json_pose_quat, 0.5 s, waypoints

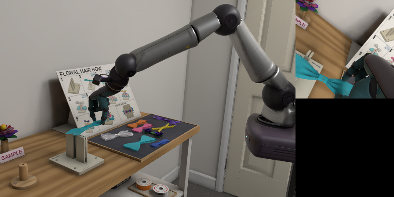R 672 217 138, 0 0 -100, 92 -39 0, 15, tips 15 26 124, 15 69 125, 6 45 63, -10 43 56, -22 42 51. Base. Camera 246 1155 489, 25 -94 -25, -96 -27 5
{"arm": {"position": [0.672, 0.217, 0.138], "rotation": [0.000, 0.835, 0.551, -0.001], "gripper": 0.015, "thumb": [0.015, 0.026, 0.124], "index": [0.015, 0.069, 0.125], "middle": [0.006, 0.045, 0.063], "ring": [-0.010, 0.043, 0.056], "little": [-0.022, 0.042, 0.051]}, "base": [0.000, 0.000, 0.000]}

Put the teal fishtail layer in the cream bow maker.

{"arm": {"position": [0.699, 0.257, 0.132], "rotation": [0.001, 0.836, 0.549, 0.001], "gripper": 0.000, "thumb": [0.016, 0.034, 0.122], "index": [0.016, 0.060, 0.123], "middle": [0.006, 0.044, 0.063], "ring": [-0.010, 0.042, 0.056], "little": [-0.021, 0.041, 0.051]}}
